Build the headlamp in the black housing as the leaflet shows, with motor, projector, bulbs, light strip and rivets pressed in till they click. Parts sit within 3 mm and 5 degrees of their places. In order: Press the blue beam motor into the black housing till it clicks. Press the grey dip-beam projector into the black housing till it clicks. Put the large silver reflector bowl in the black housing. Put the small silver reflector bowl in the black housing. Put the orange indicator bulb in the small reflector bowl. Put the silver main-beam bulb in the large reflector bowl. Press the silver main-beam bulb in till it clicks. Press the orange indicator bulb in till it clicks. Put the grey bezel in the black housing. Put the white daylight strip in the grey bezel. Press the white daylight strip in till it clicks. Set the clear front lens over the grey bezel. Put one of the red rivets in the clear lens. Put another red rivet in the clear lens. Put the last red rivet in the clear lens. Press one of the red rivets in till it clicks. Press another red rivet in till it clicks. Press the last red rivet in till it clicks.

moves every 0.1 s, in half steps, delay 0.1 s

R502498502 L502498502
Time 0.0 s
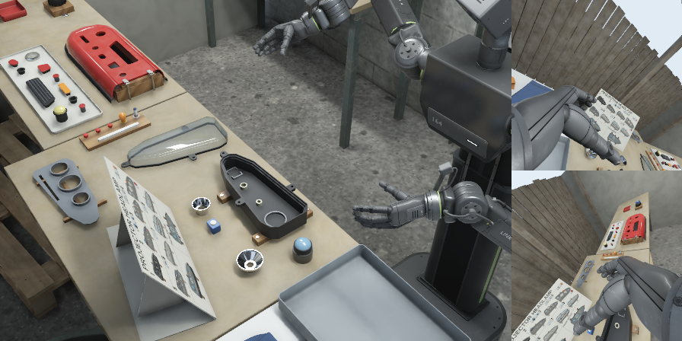C542 R505716606443539427431526568081t513490603i518589604m503590605r489590602l476588586e585701686 L558736487427519565566496575081t513510603i518411604m503411605r489410602l476412586e668769468

R504500499
R504504499497500497500
R505510495492498492500
R508516490486496483500
R511524485478494476500
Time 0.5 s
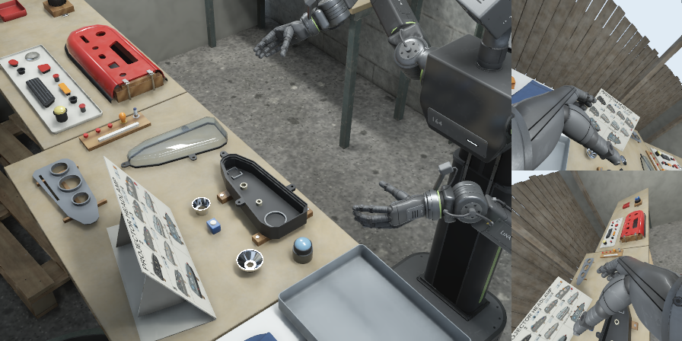C542 R505717606445539426431530566081t513490603i518589604m503590605r489590602l476588586e585701686 L558736487427519565566496575081t513510603i518411604m503411605r489410602l476412586e668769468

R514528480473492469500
R519532473465490465500
R521530466458488458500
R526526459450488452500e486522503
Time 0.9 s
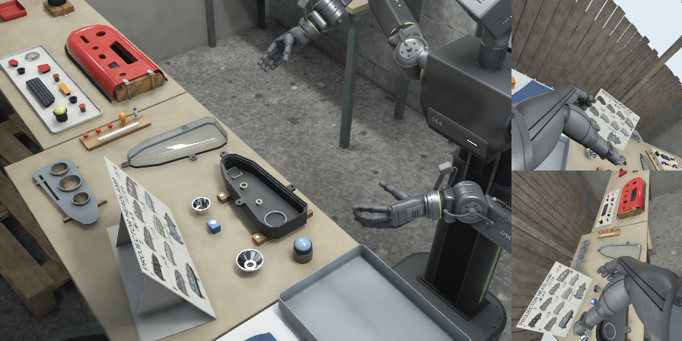C542 R508722601456534417437554555081t513490603i518589604m503590605r489590602l476588586e583704686 L558736487427519565566496575081t513510603i518411604m503411605r489410602l476412586e668769468

R529516455443488447500e486522503
R530506450436488445500e484526504 L504500499
R527492449427490441500e480532502
R521476450420492436500e478534501
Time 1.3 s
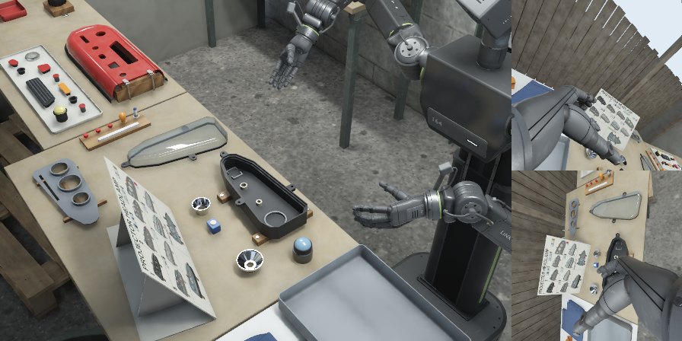C542 R513724592471513405458587525081t513490603i518589604m503590605r489590602l476588586e581709687 L558736487427519565566496575081t513510603i518411604m503411605r489410602l476412586e668769468

R510460455415496433500e476536501
R497446462411500432500e473536498
R480438474408506429500e470536495
R460436487408512422500e468536493
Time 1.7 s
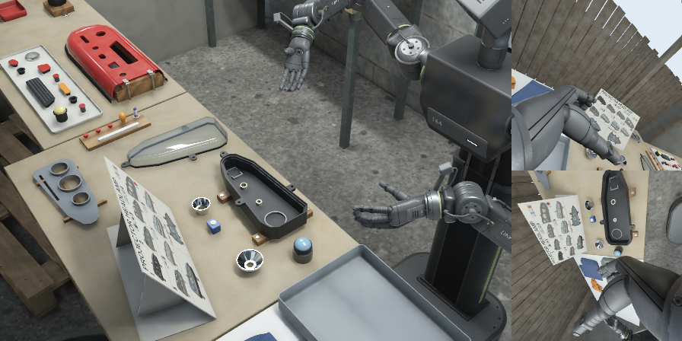C542 R514716584470474408498596474081t513490603i518589604m503590605r489590602l476588586e577715687 L558736487427519565566496575081t513510603i518411604m503411605r489410602l476412586e668769468

R441442501410518418500e467536491
R423454513411524414500e467534489
R409474523416528410500e466534487
R400496529423530405500e463532484
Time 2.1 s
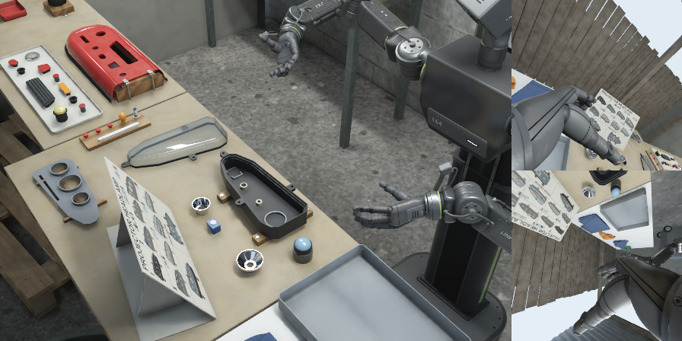C542 R501705585440453436534558426081t513490603i518589604m503590605r489590602l476588586e571721686 L558736487427519565566496575081t513510603i518411604m503411605r489410602l476412586e668769468

R396524530430530401500e463530482
R399548527436530398500e465526481
R408574521443526394500
R425594511453522392500
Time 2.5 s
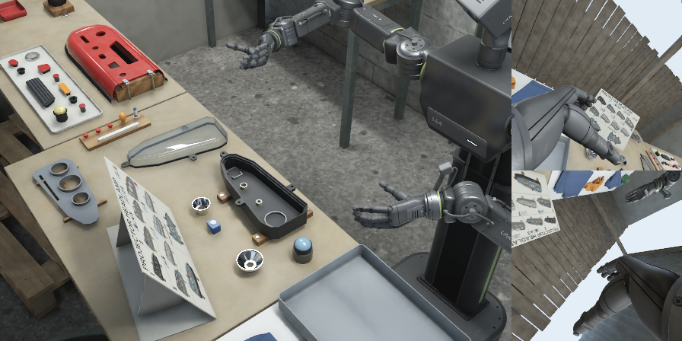C542 R481711591408480466536497407081t513490603i518589604m503590605r489590602l476588586e565726683 L558736487427519565566496575081t513510603i518411604m503411605r489410602l476412586e668769468

R443604501459518392500
R463610490465514393500e464512475
R483610479470508394500e466512475
R504612470476504393500e465512473
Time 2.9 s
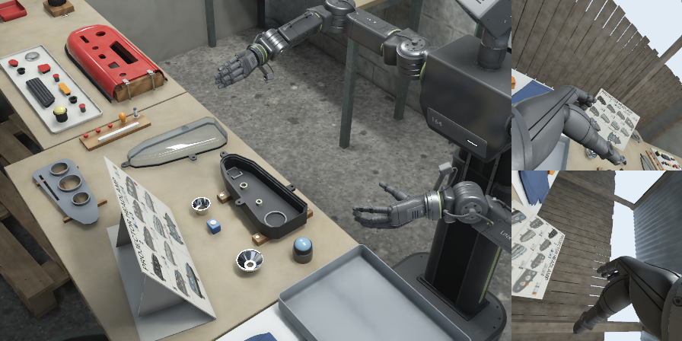C542 R471732591411536474509458410081t513490603i518589604m503590605r489590602l476588586e559729679 L558736487427519565566496575081t513510603i518411604m503411605r489410602l476412586e668769468

R523614466481502388500e464508469
R545614463489500379500e461506466
R564602465497496378500e461500462 Le500498500
R577580470504492384500e462496461
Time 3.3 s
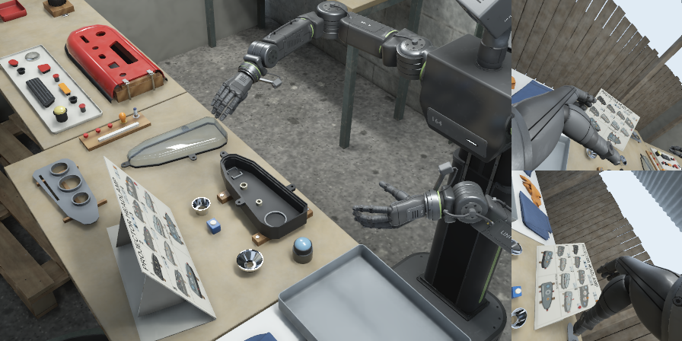C542 R476755585455584469475454415081t513490603i518589604m503590605r489590602l476588586e553730673 L558736487427519565566496575081t513510603i518411604m503411605r489410602l476412586e668769468

R581550477507490398500e467490462 Le500500498
R580530484508488410500e472488465
R573510489509488422500e476486466
R566498493508490435500e479486472
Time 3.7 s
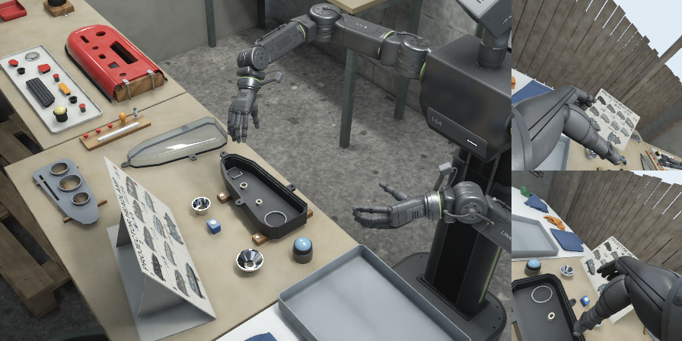C542 R492765581515595472459480411081t513490603i518589604m503590605r489590602l476588586e547729667 L558736487427519565566496575081t513510603i518411604m503411605r489410602l476412586e669769467

R554490496509490449500
R543488498505492460500
R531490501504494472500
R520492499502496483500
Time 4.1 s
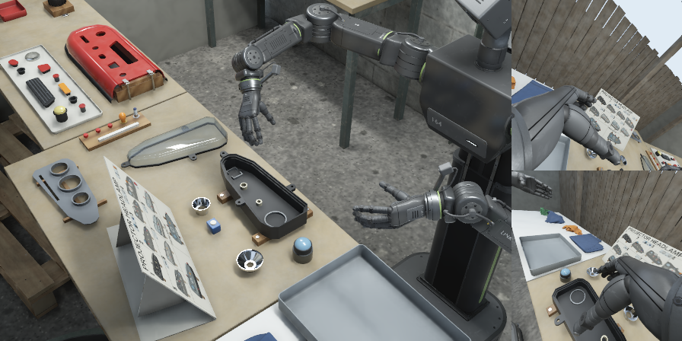C542 R502764581546586478460497408081t513490603i518589604m503590605r489590602l476588586e544727664 L558736487427519565566496575081t513510603i518411604m503411605r489410602l476412586e669769467

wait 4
R502498502500500500500
hold
Ri501500500r500493501l500499501
Rm501500500r500468497l501483506
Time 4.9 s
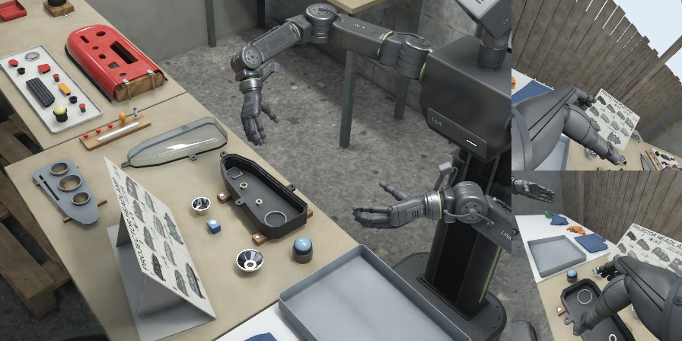C542 R504763581550584479462500408081t513490603i518589604m503590605r489590602l476588586e544727663 L558736487427519565566496575081t513510603i518411604m503411605r489410602l476412586e669769467

Ri502500500m502500500r501447476l505456499
Rr502453458l506447476
Rr502474460l504463460
Rr500495476
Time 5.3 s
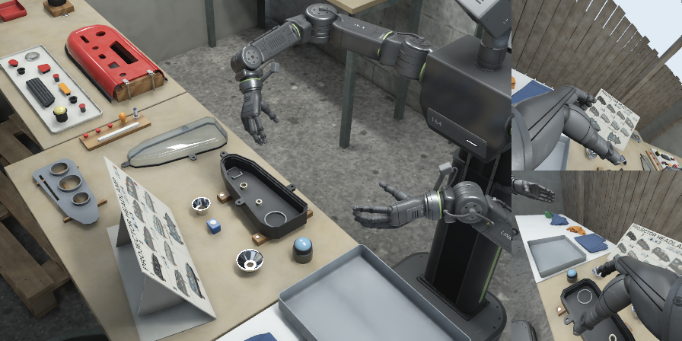C542 R504763581550584479462500408081t513490603i519589604m505590605r491539582l481546586e544727663 L558736487427519565566496575081t513510603i518411604m503411605r489410602l476412586e669769467

Rr500499493l500500484
Rr500500495l500500495
R506490492500496500500t500505501i500492501m500494500 L508490498497502497500
R511474477500490502500t500511501i500486501m500489500 L519476492490504492500
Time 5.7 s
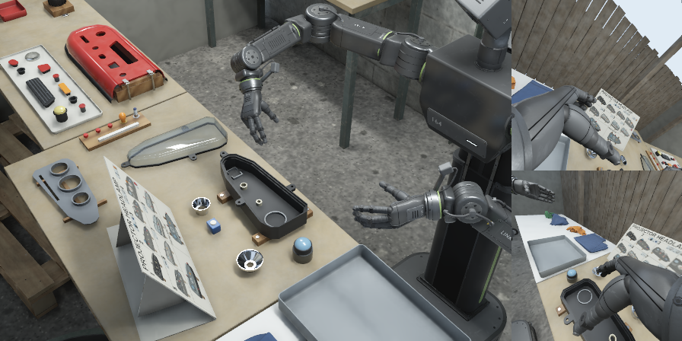C542 R504763581550584479462500408081t513489603i520589604m505590605r491533558l482533552e544727663 L558736487427519565566496575081t513510603i518411604m503411605r489410602l476412586e669769467

R521468450500484502500t500511501i500486501m500488500 L537470481482506486500
R532476417500476502500t500512500i500496500m500488500e463476439 L557476471475508479500
R542492394500468498500t500505500i500496500m500495500 L566494465469510474500
R543506384499464496500t500505500m500496500 L566514465467512473500
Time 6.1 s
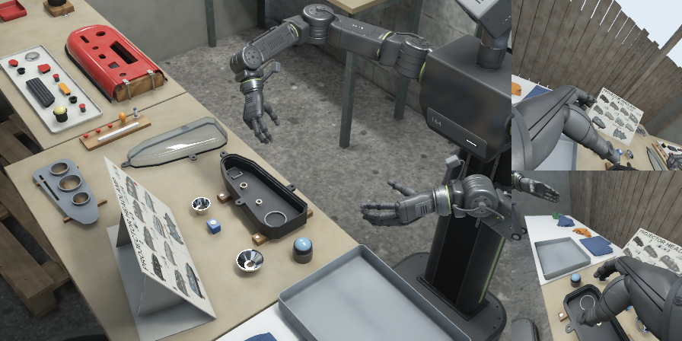C542 R507759573551584484470500405062t513501605i520575606m505577605r491533556l482532551e540725657 L563733484431531565568498573081t513510603i518411604m503411605r489410602l476412586e672762464

R545518381499462496500t500510500i500494500m500496500r500500499l501501499 L557534471467512473500
R545524381500460498500t500502500i500499500m500498500r500501500 L544548478467512473500
R544528387498460502500t500508500i500496500m500496500r500500499e468500376 L534560486467512473500
R543530392498460509500t500497500i500501500m500501500r500500501 L524568490467512471500
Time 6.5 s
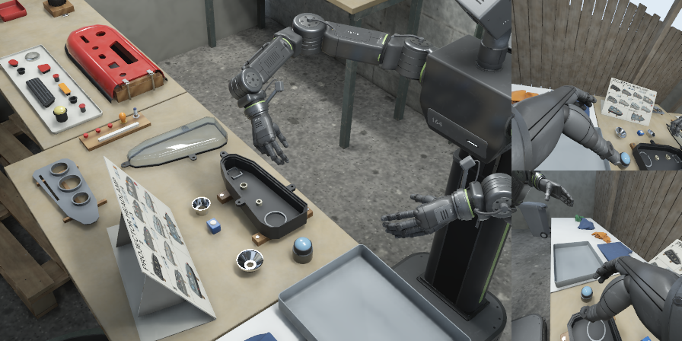C542 R514761552556583497494501400050t513509605i520571606m505572605r492534555l482533550e532723638 L574738478442555561572500569081t513510603i518411604m503410605r489410602l476412586e681754461

R543530400498462517500t500497500 L517574494467510471500
R542530406495464524500 L512582497467510473500
R538528415494466526500 L506580501472510476500
R535528420492468528500i500501500 L505570503477508481500
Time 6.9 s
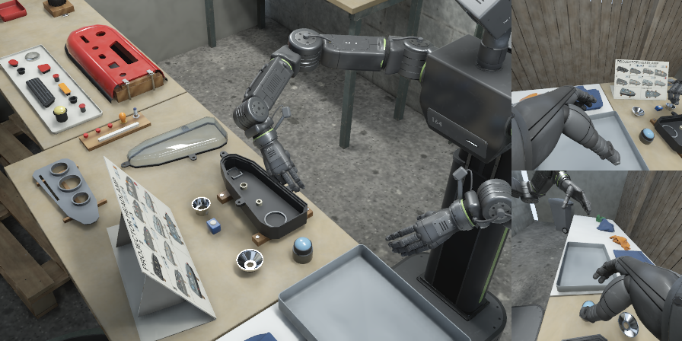C542 R522767534548587509518500402053t513507605i520572606m505573605r492533556l482533550e529724618 L578752476458575551577500564081t513510603i518411604m503410605r489410602l476412586e683752461

R535528426491470531500e508500426 L503548503485506487500
R533530429487472534500e510498434 L503526503
R533534431485474532500e511502438
R533536431485474532500 L500500502
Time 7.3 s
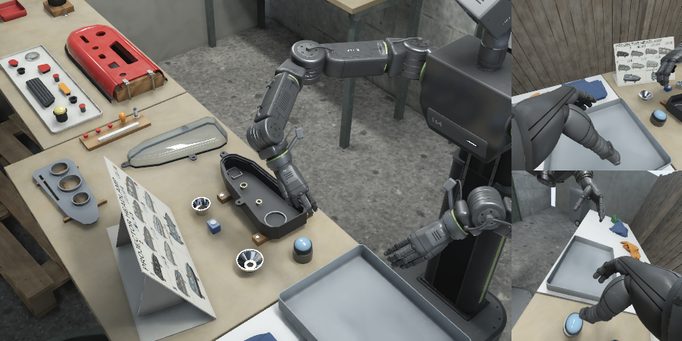C542 R527773520529595512537500407054t513506605i520573606m505573605r492534556l482533550e530724604 L578763476467584544580500561081t513510603i518411604m503410605r489410602l476412586e682754462

R534544433484474530500
R532556433484474528500 L500498502
R528560442485476524500
R520558461488482517500
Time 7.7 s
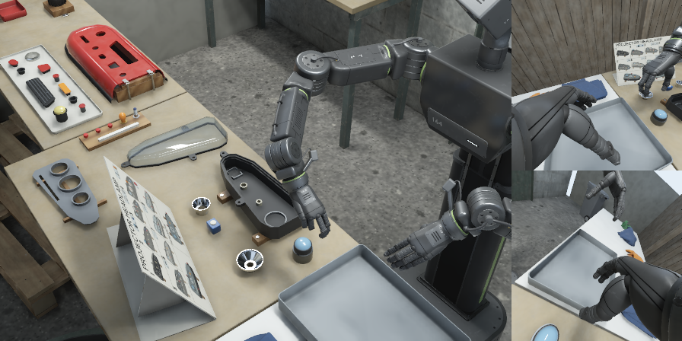C542 R532781507509599506552500415054t513506605i520573606m505573605r492534556l482533550e533727594 L578763476467584544580500560081t513510603i518411604m503410605r489410602l476412586e682754462

R512542481492488510500
R505524495
hold
hold
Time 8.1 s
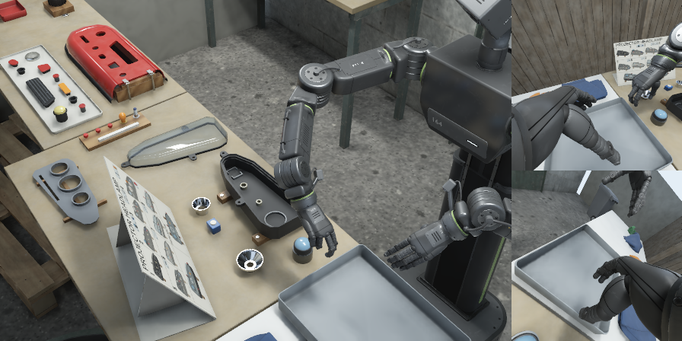C542 R535790501501600501560500420054t513506605i520573606m505573605r492534556l482533550e535732589 L578763476467584544580500560081t513510603i518411604m503410605r489410602l476412586e682754462

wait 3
R501496506 L501498504
hold
hold
L501498504
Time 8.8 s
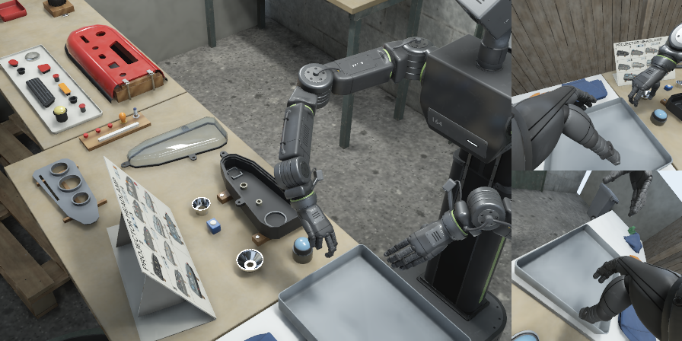C542 R535790501501600501560500420054t513506605i520573606m505573605r492534556l482533550e534732589 L578763476467584544580500560081t513510603i518411604m503410605r489410602l476412586e682754462

L501498504
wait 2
B501498500
B503490500
B507480499
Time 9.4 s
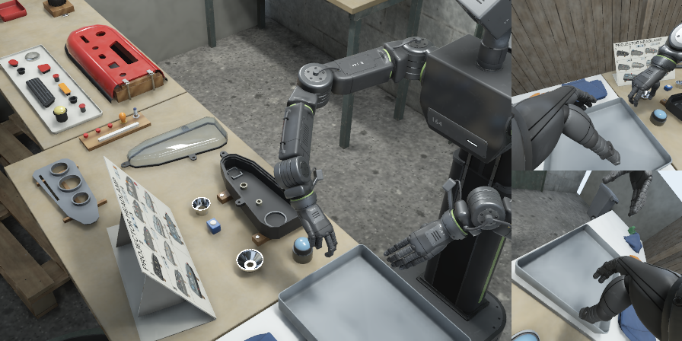C542 R534790501501600501560500420054t513506605i520573606m505573605r492534556l482533550e534732589 L578763476467584544580500560081t513510603i518411604m503410605r489410602l476412586e681754462

B511470498
B515461498
B517453498
B519447498
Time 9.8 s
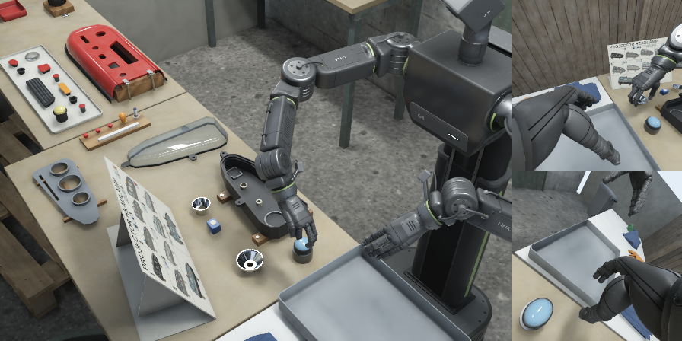C542 R520790510501600501559500419054t513506605i520573606m505573605r492534556l482533550e523732597 L564763485468584544580500560081t513510603i518411604m503410605r489410602l476412586e669754469

B521442497
B522439497
R501498504 B522439497
B521440497
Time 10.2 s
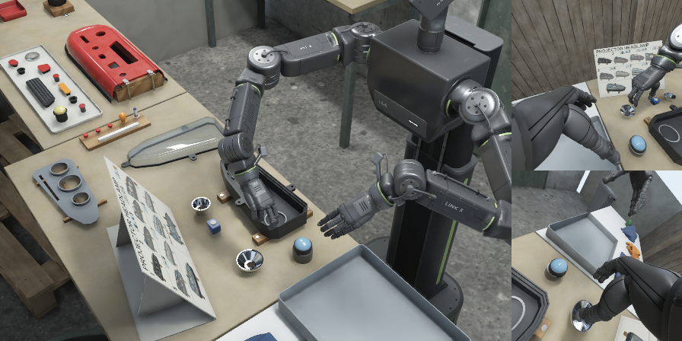C542 R497790526501600501559500419054t513506605i520573606m505573605r492534556l482533550e501732612 L540763501468584544580500559081t513510603i518411604m503410605r489410602l476412586e646754483

B521442497
B519447497
B517453498
B514461498
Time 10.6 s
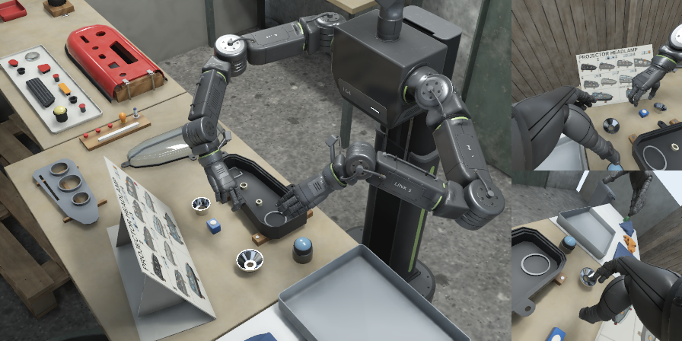C542 R474790542501600500558500418054t513506605i520573606m505573605r492534556l482533550e478732628 L517763517468584544581499559081t513510603i518411604m503410605r489410602l476412586e623754498

B511469498
B508479499
B504490500
hold
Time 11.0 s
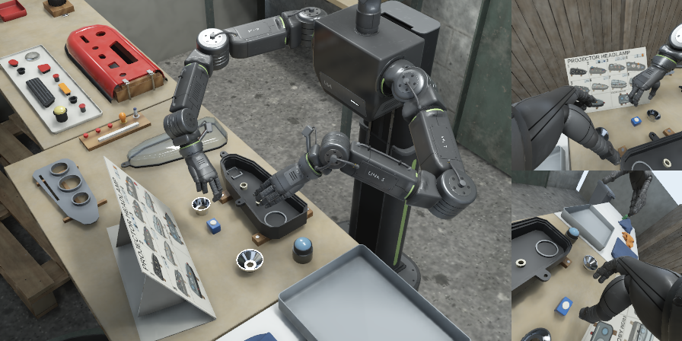C542 R462790550501600500558499418054t513506605i520573606m505573605r492534556l482533550e466732638 L505763524469584544581499558081t513510603i518411604m503410605r489410602l476412586e610754506

hold
hold
hold
hold
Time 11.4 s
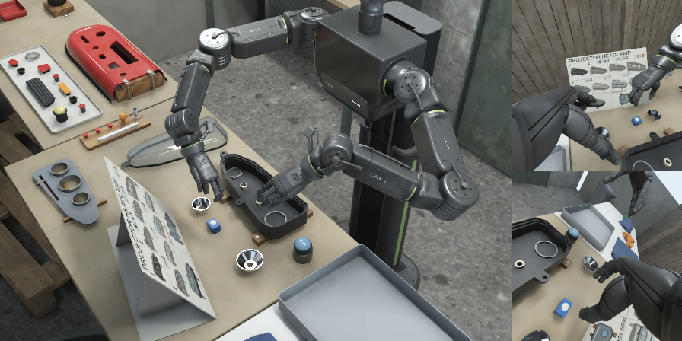C542 R464790549501600501558500418054t513506605i520573606m505573605r492534556l482533550e465732638 L507763523468584545581500558081t513510603i518411604m503410605r489410602l476412586e609754506

R495524505
R495552503
R496584501
R496600501500502500500
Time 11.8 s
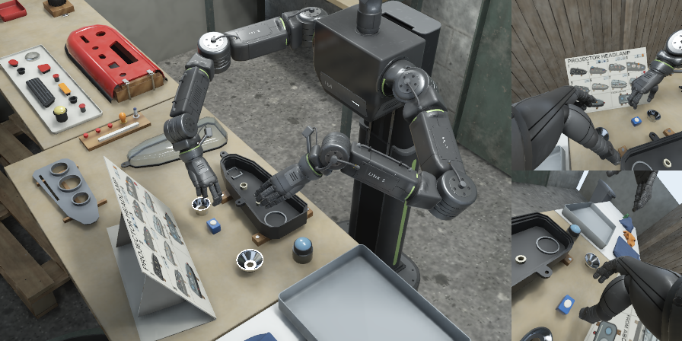C542 R463796550501600501558500418054t513506605i520573606m505573605r492534556l482533550e466735637 L506763524468584544581500558081t513510603i518411604m503410605r489410602l476412586e609754506

R498596502498502500500e516556480
R502578502
R505552503
R505532503498500502500
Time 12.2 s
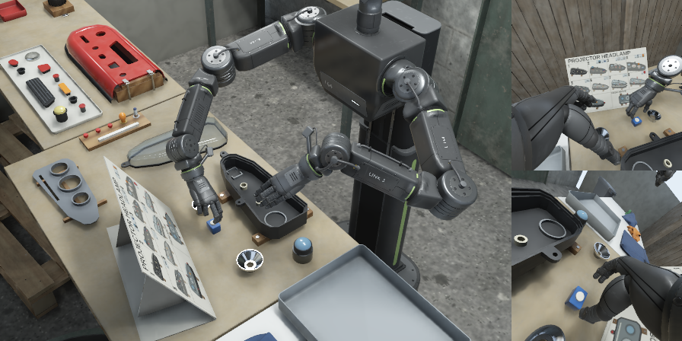C542 R462812549502600500557499418054t513506605i520573606m505573605r492534556l482533550e468744634 L506763524468584544581500558081t513510603i518411604m503410605r489410602l476412586e609754507

R503516503
R500508502
hold
hold
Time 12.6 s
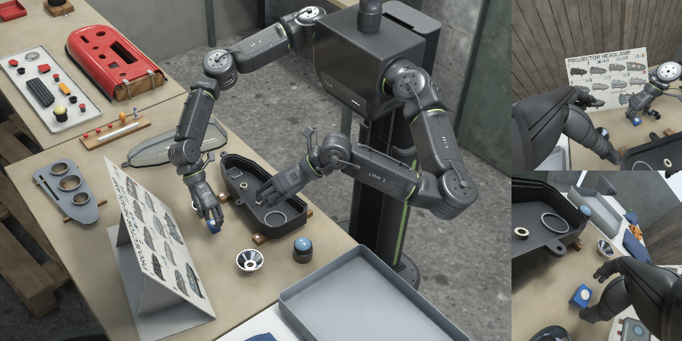C542 R462815549501600500557499418054t513506605i520573606m505573605r492534556l482533550e469747634 L506763524468584545581500558081t513510603i518411604m503410605r489410602l476412586e609754507

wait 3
R503516503
R505530505
R505534505
R503526503t500503500i500498500m500497500
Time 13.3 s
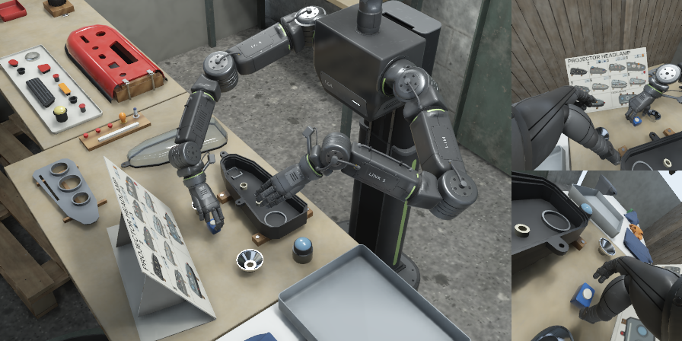C542 R463818549501600500557499418054t513506605i520573606m505573605r492534556l482533550e470749633 L506763524468584545581500558081t513510603i518411604m503410605r489410602l476412586e609754507

R502518502t500505500i500496500m500495500
R502510502m500495500
Rt500504500i500496500m500495500
Rt500504500i500496500m500495500
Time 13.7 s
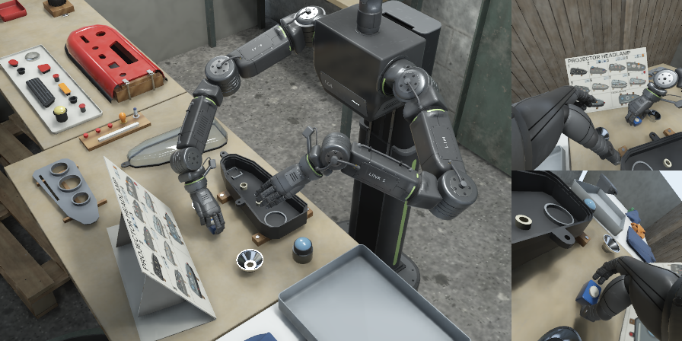C542 R463822549501600500557499418047t513510605i520570606m505569605r492534556l482533550e471752632 L506763524468584545581500558081t513510603i518411604m503410605r489410602l476412586e609754507

Rt500504500i500495500m500495500
Rt500504500i500495500m500495500
Rt500504500i500494500m500495500
Rt500504500i500494500m500495500
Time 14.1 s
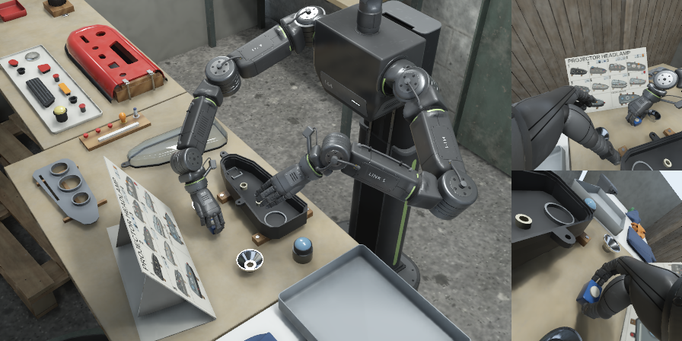C542 R463822549501600500557499418037t513514605i520564606m505563605r492534556l482533550e471752632 L506763524468584545581500558081t513510603i518411604m503410605r489410602l476412586e609754507

Rt500499500i500494500m500499500
Rt500501500i500499500m500499500r500500499
Rt501518496i499492498m500492497r500500498l500500499
Rt503535488i498485495m500484494r500500497l500500498
